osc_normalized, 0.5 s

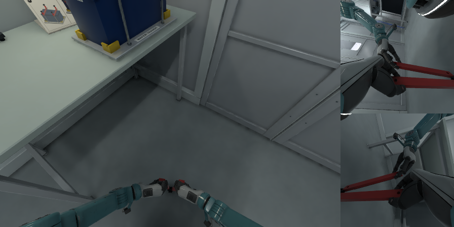R 425 -54 259, 61 18 -77, 17 92 34, 12, tips 16 29 124, 16 67 125, 6 45 62. L 432 41 260, 57 -35 -75, 16 94 -31, 13, tips 15 -27 124, 15 -65 125, 6 -45 62. Base. Head 0 55. Camera 290 0 1054, 57 0 -82, 0 -100 0

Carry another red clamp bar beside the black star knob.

[0.000, 0.000, 0.000, 0.000, 0.000, 0.000, 1.00, 0.000, 0.000, 0.000, 0.000, 0.000, 0.000, 0.000, 0.000, 0.000, 0.000, 0.000, 0.000, 0.000, 0.000, 0.000, 1.00, 0.000, 0.000, 0.000, 0.000, 0.000, 0.000, 0.000, 0.000, 0.000, 0.064, -0.168, 0.190, 0.000, 0.000]
